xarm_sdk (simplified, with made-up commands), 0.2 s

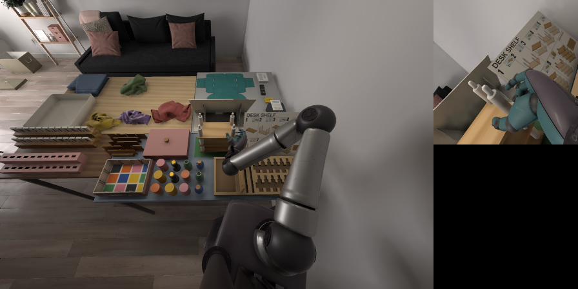R 490 277 228, 69 65 -32, 68 -73 0, 41, tips 15 9 125, 15 86 126, 6 43 75, -10 40 66, -22 39 60. Camera 7 181 869, 49 20 -84, 38 -92 0
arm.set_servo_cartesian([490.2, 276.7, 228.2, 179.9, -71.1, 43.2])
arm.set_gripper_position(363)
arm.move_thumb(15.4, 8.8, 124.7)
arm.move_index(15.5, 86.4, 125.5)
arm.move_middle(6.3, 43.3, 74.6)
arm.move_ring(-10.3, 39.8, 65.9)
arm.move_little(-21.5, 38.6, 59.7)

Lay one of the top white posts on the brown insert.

arm.set_servo_cartesian([494.8, 280.4, 226.0, 180.0, -71.0, 43.1])
arm.set_gripper_position(228)
arm.move_thumb(15.4, 19.9, 124.6)
arm.move_index(15.5, 75.1, 125.6)
arm.move_middle(6.5, 43.4, 74.8)
arm.move_ring(-10.4, 39.8, 66.1)
arm.move_little(-21.3, 38.6, 59.0)
